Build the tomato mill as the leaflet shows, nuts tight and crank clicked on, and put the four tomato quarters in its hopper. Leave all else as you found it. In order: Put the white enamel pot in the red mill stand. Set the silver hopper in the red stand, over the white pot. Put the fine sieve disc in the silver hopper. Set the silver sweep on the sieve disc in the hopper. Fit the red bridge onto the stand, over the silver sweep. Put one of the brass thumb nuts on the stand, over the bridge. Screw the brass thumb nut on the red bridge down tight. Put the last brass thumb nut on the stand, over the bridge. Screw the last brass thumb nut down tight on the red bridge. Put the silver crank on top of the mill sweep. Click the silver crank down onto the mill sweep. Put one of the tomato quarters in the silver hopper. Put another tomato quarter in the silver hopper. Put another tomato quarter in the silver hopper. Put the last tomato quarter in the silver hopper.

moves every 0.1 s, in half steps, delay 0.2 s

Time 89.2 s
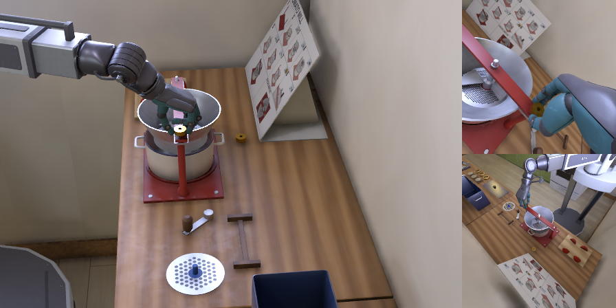C536 R470740606499600501598501521022t515529622i524564623m506568623r492531578l482532570e420690603

R504500500497610499500r500499496l502500496
R503500501497610499500r500499496l501499496
R502500499498610501500r500499496l501499496
R504500498499612503500
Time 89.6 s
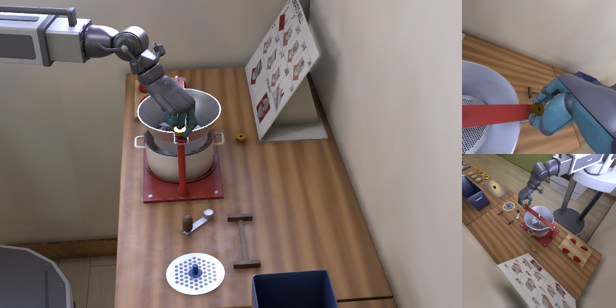C536 R470740606500600501581501442019t516531622i523563623m507567623r492530573l483531564e421690622

R502500499499612503500r500499496l500500497
R501500497499610503500t501523490i498488496m499485494
R501500497499610503500t500508497i499496499m500495498r500501500l500500501
R500500500499606503500t500500499i500501500m500501500r500501502
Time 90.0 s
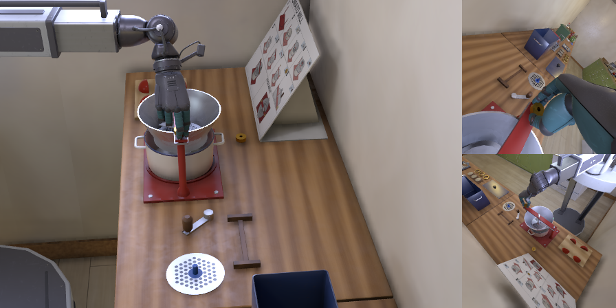C536 R471740605501600501511501401019t516531622i523563623m507567623r492529569l484530560e439690633

R500500500501586502500t500499500
R500498500501556502500i500501500m500501500r500500501
R500498500501502502500
R501500502501450502500t500498500i499502500m500502500
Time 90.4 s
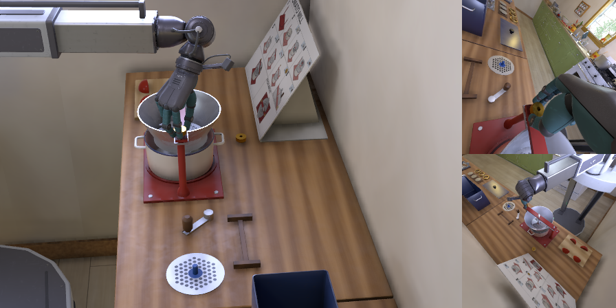C536 R471740605501600500439500421023t516529622i524565623m507569624r492529570l483530560e459690631

R501500502500416500500t500493500i499506500m500505500r500500502l500500503
R501500502500398500500i500508500r499501503l499501505
R501500502499390498500t499496500i500505500m500502499
R501500502499388498500r500501503
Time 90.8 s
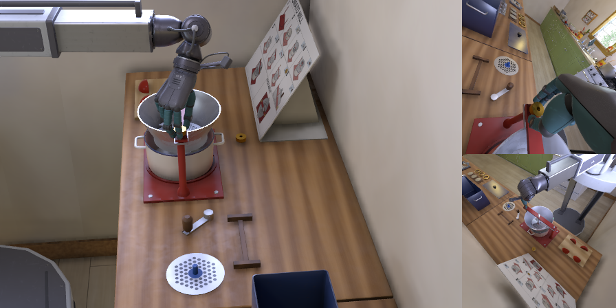C536 R471740605500600500461500408029t516526622i523568623m507571624r492529571l483530561e453690633

R499498503499388498500r500501503l500501502
R499498503499388498500r500501503l500501502
R500498500501388497500r500501503l500501505
R499498498501388497500
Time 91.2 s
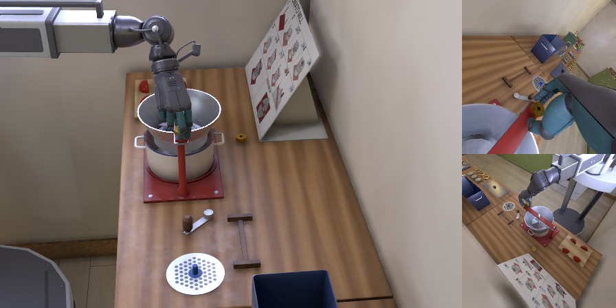C536 R470740606499600501542501409037t515522622i523573623m507573623r492531575l482531565e431690631

R499498498500390496500
R499498498500390496500
R501500497501390497500
R503500496501390497500
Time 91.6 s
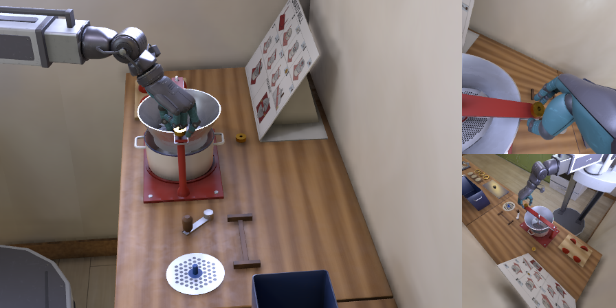C536 R470740606498600500596502471037t515522622i523573623m507573623r492532578l482532570e419690616

R503498496501390497500
R501498497502394499500t500502500i500497500m500499500
R503500496502418499500t500505500i500494500m500495500
R503500496502448499500t500508500i500494500m500492500
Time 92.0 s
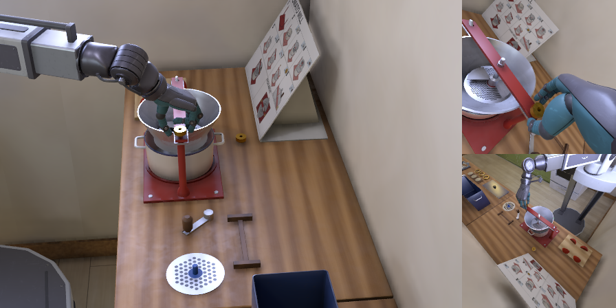C536 R470740606499600499586501551037t515522622i523573623m507573623r492532578l482532570e424690597

R502500499501476502500t500509500i500494500m500490500
R502500499501492502500t500504500i500494500m500495500
Rt500505498i500496499m499498499
Rt502517494i499492498m499492496r500499496l501500498
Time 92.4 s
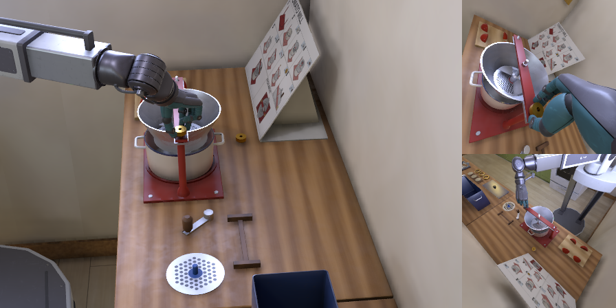C536 R470740605500600500557500582024t515528622i523567623m507567623r492532578l482532570e434690590

Rt503528488i498486496m499485493l501499496
Rr500499496
R503500501500514500500t502520492i499491497m499489495r500499496l501499496
R503500501500536500500r500499496l501500496
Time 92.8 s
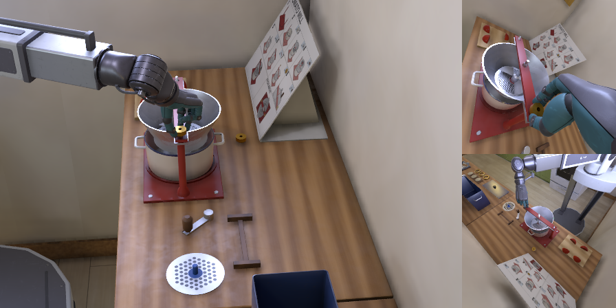C536 R469740605500600500556500583020t515530621i523563623m506566623r492531576l483531567e434690589

R501500502500562500500t501522491i499490497m499488495r500499496l501500496
R501500502500588500500t501520492i499491498m500489496r500499496l501500496
R501500502500604500500t501521492i498490498m500488496r500499496l501500496
R503500501497610499500t502524490i498488497m500486495r500499496
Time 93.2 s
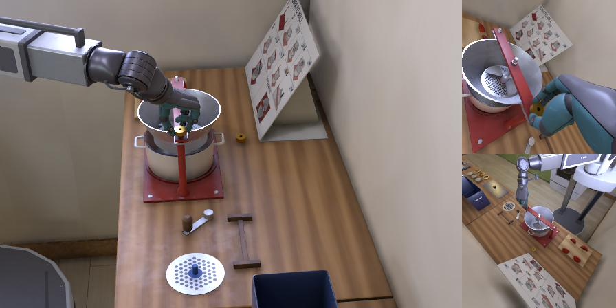C536 R469740606499600501581500558020t516530621i524564622m506566622r492530571l483531562e428690593

R503500501497610499500t503526488i497486496m499484493r500499496l500500497
R500500500500608500500t503528487i498485495m499483492r500500496
R500500500500608500500r500500496
R500500500498610501500t502527488
